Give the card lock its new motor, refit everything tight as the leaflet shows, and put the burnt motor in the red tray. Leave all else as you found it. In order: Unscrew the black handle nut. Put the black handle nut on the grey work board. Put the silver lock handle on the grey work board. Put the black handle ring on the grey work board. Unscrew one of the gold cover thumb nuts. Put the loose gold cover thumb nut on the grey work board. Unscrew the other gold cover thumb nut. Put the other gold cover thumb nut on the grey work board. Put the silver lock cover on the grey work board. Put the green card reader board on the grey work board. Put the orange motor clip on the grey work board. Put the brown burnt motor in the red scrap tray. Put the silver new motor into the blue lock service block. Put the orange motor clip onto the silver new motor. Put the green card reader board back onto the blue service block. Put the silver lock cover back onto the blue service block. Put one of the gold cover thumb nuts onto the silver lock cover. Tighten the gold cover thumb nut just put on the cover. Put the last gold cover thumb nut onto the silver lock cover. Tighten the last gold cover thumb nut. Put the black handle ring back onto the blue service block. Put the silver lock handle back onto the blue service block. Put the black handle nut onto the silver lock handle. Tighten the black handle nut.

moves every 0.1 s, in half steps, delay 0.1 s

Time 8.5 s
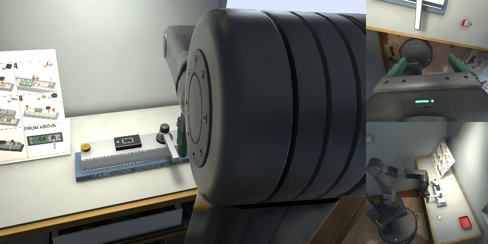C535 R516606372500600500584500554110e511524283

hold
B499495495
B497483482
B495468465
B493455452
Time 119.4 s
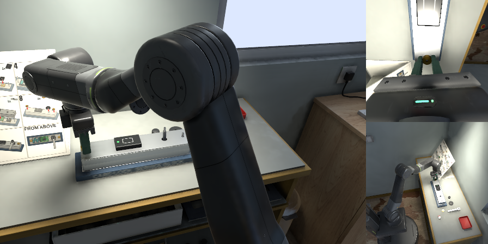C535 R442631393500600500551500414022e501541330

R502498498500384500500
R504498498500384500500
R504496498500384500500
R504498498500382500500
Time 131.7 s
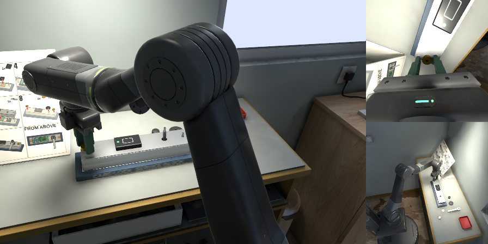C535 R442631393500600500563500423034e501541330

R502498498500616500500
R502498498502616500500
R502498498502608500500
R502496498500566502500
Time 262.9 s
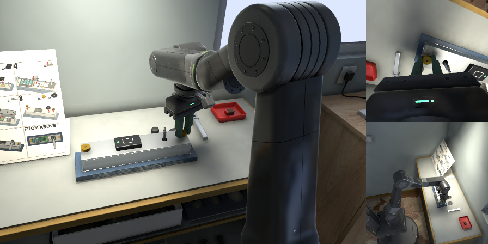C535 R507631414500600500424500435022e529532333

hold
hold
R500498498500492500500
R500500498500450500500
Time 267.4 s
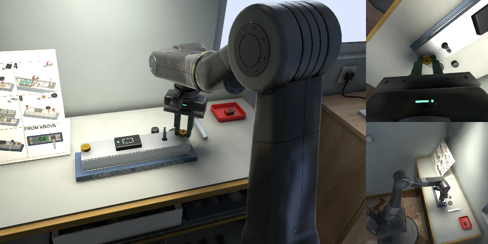C535 R506631414500600500407500536024e529532333

R502498498500616500500
R502498498500616500500
R502498498500618500500
R502498498500618500500
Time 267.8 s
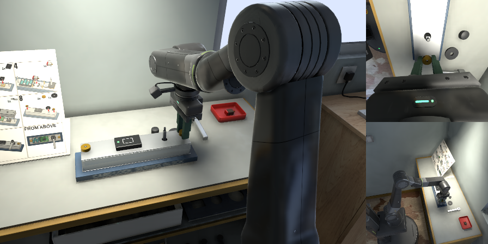C535 R506631414500600500469500595024e529532333

R502498498500616500500
R502498498500616500500
R502498498500616500500
R502498498500616500500
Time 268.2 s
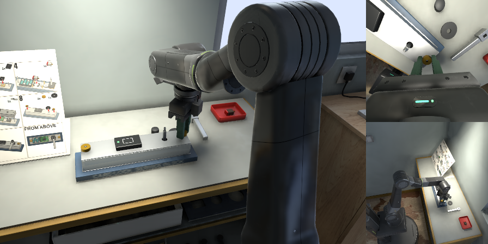C535 R506631414500600500555500584024e529532333

R502498498500616500500
R502498496500616500500
R502498496500616500500
R502498496500618500500
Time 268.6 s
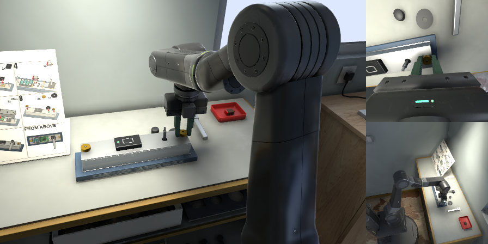C535 R506631414500600500599500510024e529532333

R502498496500618500500
R502498496500616500500
R502498496500616500500
R500498498500616500500
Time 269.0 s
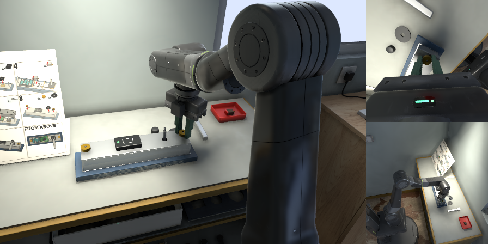C535 R507631414500600500570500429024e529532333

R500498498500616500500
R500498498500616500500
R500498498500616500500
R500498498500618500500
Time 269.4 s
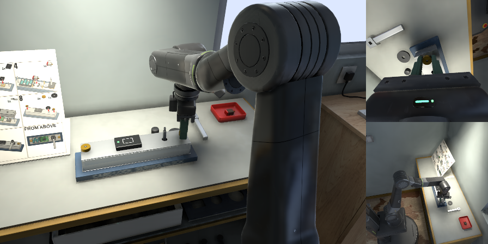C535 R507631414500600500489500401024e529532333

R500498498500610500500
R500498498500566500500
R500498498500522500500
hold
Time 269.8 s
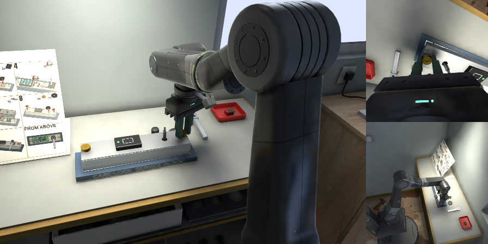C535 R507631414500600500425500434024e529532333

hold
R500498498500500500510
hold
hold
hold
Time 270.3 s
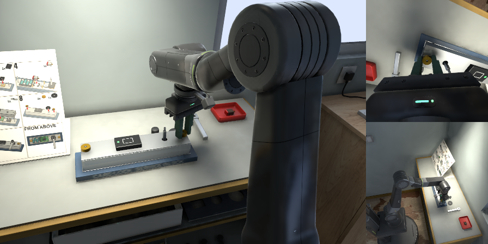C535 R507631414500600500424500435034e529532333

R502498498500492500500
R502498498500450500500
R502498498500406500500
R500498498500388500500
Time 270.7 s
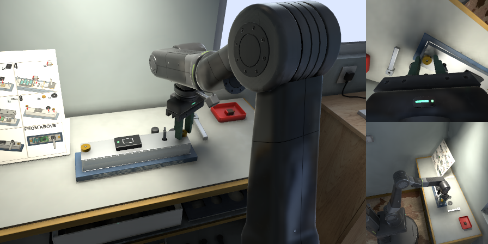C535 R507631414500600500444500417034e529532333

R500500498500384500500
R500500498500384500500
R502498498500384500500
R502498498500384500500
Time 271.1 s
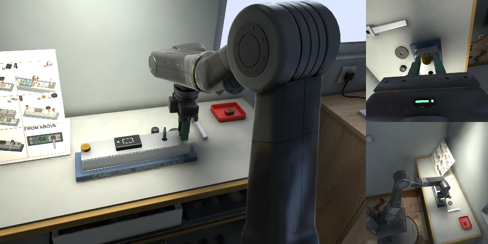C535 R507631414501600500539500408034e529532333

R502498498500384500500
R500498498500384500500
R500498498500384500500
R500500498500382500500
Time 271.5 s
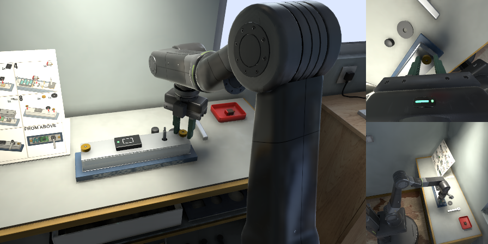C535 R507631414501600500593500462034e529532333

R500500498500382500500
R502498498500384500500
R502498500500384500500
R500498500500384500500
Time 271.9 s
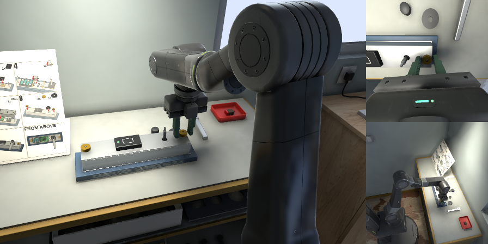C535 R507631414500600500587500549034e529532333

R500498498500384500500
R500498496500384500500
R500498498500384500500
R500500498500384500500
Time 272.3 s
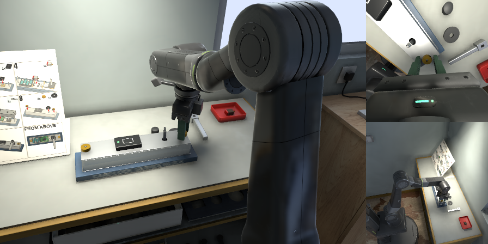C535 R507631414500600500517500598034e529532333

R502500498502384500500
R502498498502384500500
R500498498500384500500
R500498498500384500500
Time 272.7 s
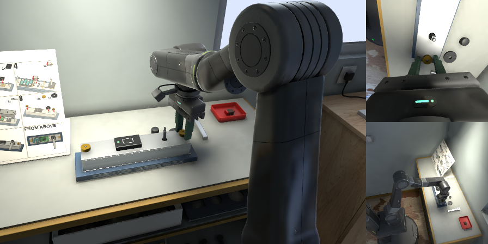C535 R507631414500600500434500576034e529532333

R500498498500382500500
R502498498500382500500
R500500498500392500500
R500500498502434500500
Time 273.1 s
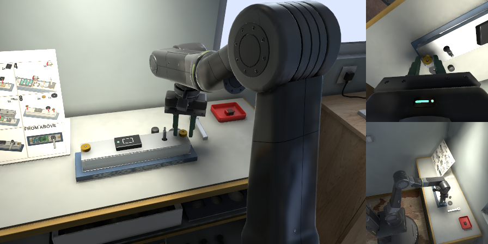C535 R507631414500600499400500497034e529532333

R500498498502478500500
hold
hold
R502498498500500500466
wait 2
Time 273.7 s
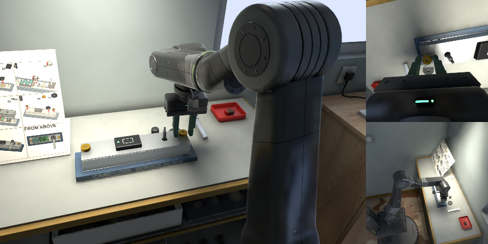C535 R507631414500600500403500477034e529532333

hold
hold
hold
R500500498500508500500
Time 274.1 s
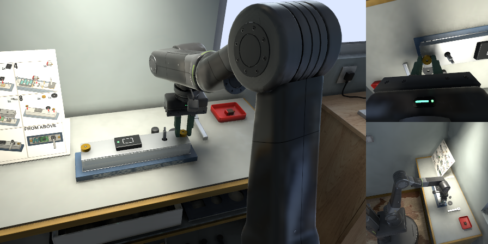C535 R507631414500600500403500477023e529532333

R500500498500550502500
R502500498500594502500
R502500498500612500500
R502500498500616500500
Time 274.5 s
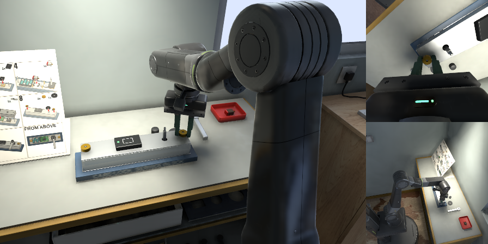C535 R506631414500600500403500525023e529532333

R502500498500616500500
R502500498500616500500
R502500498500616500500
R502500498500616500500
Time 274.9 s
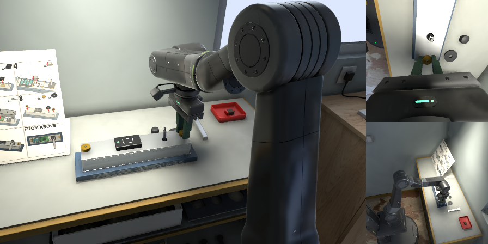C535 R506631414500600500459500591023e529532333

R502500498500618500500
R502500498500618500500
R502500498500616500500
R502500498500616500500
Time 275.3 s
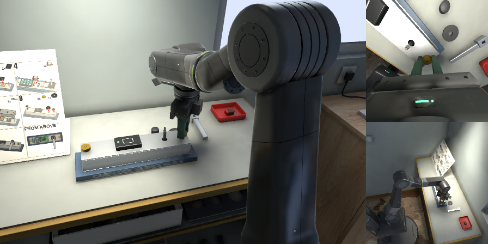C535 R506631414500600500555500584023e529532333

R502500498500616500500
R502500498500616500500
R502500496500616500500
R502500496500616500500
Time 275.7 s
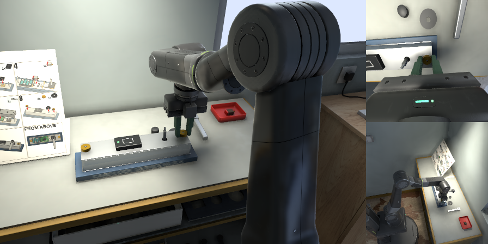C535 R506631414500600500598500521023e529532333

R502500496500618500500
R502500496500618500500
R502500496500616500500
R502500496500616500500
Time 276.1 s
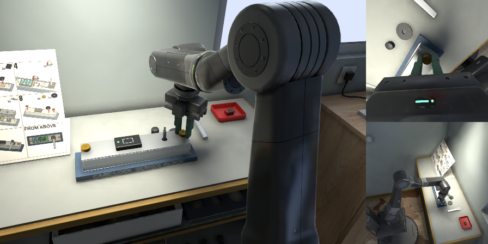C535 R507631414500600500570500429023e529532333

R500500498500616500500
R500500498500616500500
R500500498500616500500
R500500498500616500500
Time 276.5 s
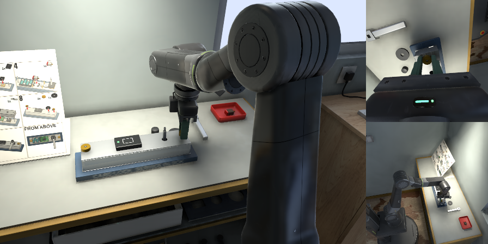C535 R507631414500600500500500400023e529532333

R500500498500618500500
R500500498500610500500
R500500498500566500500
R500500498500522500500
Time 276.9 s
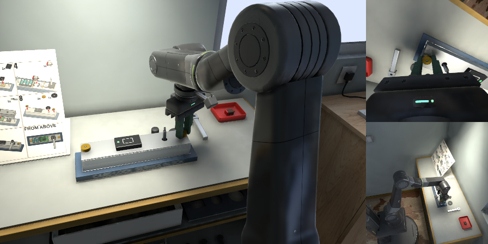C535 R507631414500600500427500431023e529532333

hold
hold
R500500498500500500510
hold
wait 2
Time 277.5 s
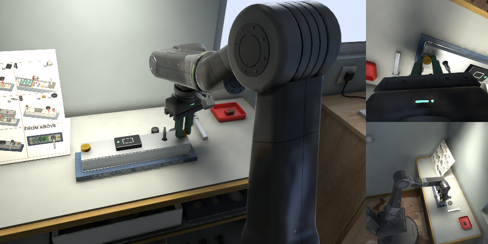C535 R507631414500600500424500435023e529532333

hold
hold
R502498498500492500500
R502498498500450500500
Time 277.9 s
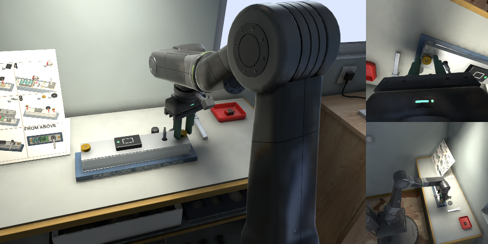C535 R506631414500600500424500434033e529532333

R502498498500406500500
R500498498500388500500
R500498498500384500500
R500498500500384500500
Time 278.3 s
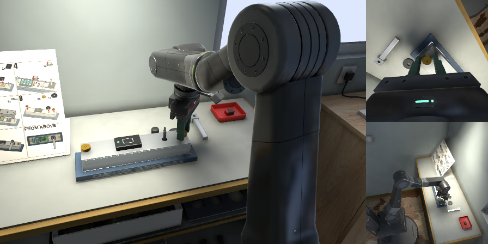C535 R507631413500600500485500401033e529532333

R502498498500384500500
R502498498500384500500
R502498498500384500500
R500500498500384500500
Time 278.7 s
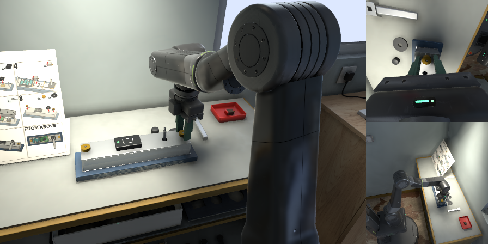C535 R507631414501600500559500419033e529532333

R500500498500384500500
R500498498500384500500
R502498498500382500500
R502498498500382500500
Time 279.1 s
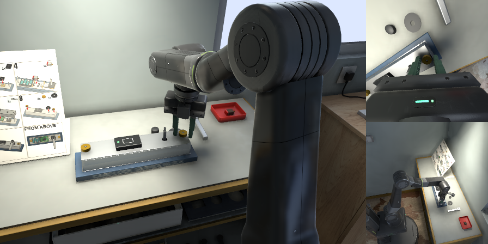C535 R507631414500600500600500494033e529532333

R500498500500384500500
R500498500500384500500
R500500498500384500500
R500500498500384500500
